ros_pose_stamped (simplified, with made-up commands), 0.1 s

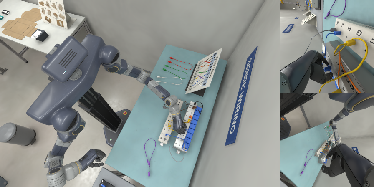R 281 -303 348, 56 10 -82, -18 98 0, 14, tips 15 26 124, 15 68 125, 6 43 74, -10 40 66, -22 39 59. L 632 92 114, 77 3 -64, 0 100 5, 15, tips 15 -26 124, 15 -69 125, 6 -43 72, -10 -41 64, -21 -39 59. Base. Camera 574 -204 1222, -29 35 -89, 89 44 -12
right_pose: {position: {x: 0.2807, y: -0.3032, z: 0.3476}, orientation: {x: -0.085, y: 0.950, z: 0.026, w: 0.299}}
right_gripper: {position: 0.0144}
right_thumb: {thumb_x: 0.0151, thumb_y: 0.0263, thumb_z: 0.1243}
right_index: {index_x: 0.0155, index_y: 0.0679, index_z: 0.1253}
right_middle: {middle_x: 0.0061, middle_y: 0.0433, middle_z: 0.0742}
right_ring: {ring_x: -0.0096, ring_y: 0.0405, ring_z: 0.0660}
right_little: {little_x: -0.0216, little_y: 0.0392, little_z: 0.0595}
left_pose: {position: {x: 0.6321, y: 0.0924, z: 0.1143}, orientation: {x: 0.013, y: 0.906, z: 0.024, w: 0.423}}
left_gripper: {position: 0.0153}
left_thumb: {thumb_x: 0.0151, thumb_y: -0.0256, thumb_z: 0.1241}
left_index: {index_x: 0.0151, index_y: -0.0685, index_z: 0.1250}
left_middle: {middle_x: 0.0061, middle_y: -0.0434, middle_z: 0.0719}
left_ring: {ring_x: -0.0101, ring_y: -0.0409, ring_z: 0.0645}
left_little: {little_x: -0.0213, little_y: -0.0388, little_z: 0.0593}
base: {forward: 0.0000, left: 0.0000, turn_left: 0.000}

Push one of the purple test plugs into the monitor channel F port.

right_pose: {position: {x: 0.2810, y: -0.3032, z: 0.3474}, orientation: {x: -0.085, y: 0.950, z: 0.026, w: 0.299}}
right_gripper: {position: 0.0141}
right_thumb: {thumb_x: 0.0153, thumb_y: 0.0259, thumb_z: 0.1242}
right_index: {index_x: 0.0154, index_y: 0.0676, index_z: 0.1251}
right_middle: {middle_x: 0.0061, middle_y: 0.0432, middle_z: 0.0742}
right_ring: {ring_x: -0.0097, ring_y: 0.0404, ring_z: 0.0657}
right_little: {little_x: -0.0211, little_y: 0.0393, little_z: 0.0591}
left_pose: {position: {x: 0.6321, y: 0.0917, z: 0.1144}, orientation: {x: 0.013, y: 0.906, z: 0.024, w: 0.423}}
left_gripper: {position: 0.0148}
left_thumb: {thumb_x: 0.0152, thumb_y: -0.0254, thumb_z: 0.1244}
left_index: {index_x: 0.0144, index_y: -0.0683, index_z: 0.1249}
left_middle: {middle_x: 0.0060, middle_y: -0.0434, middle_z: 0.0738}
left_ring: {ring_x: -0.0101, ring_y: -0.0400, ring_z: 0.0659}
left_little: {little_x: -0.0210, little_y: -0.0389, little_z: 0.0593}
base: {forward: 0.0000, left: -0.0001, turn_left: 0.000}
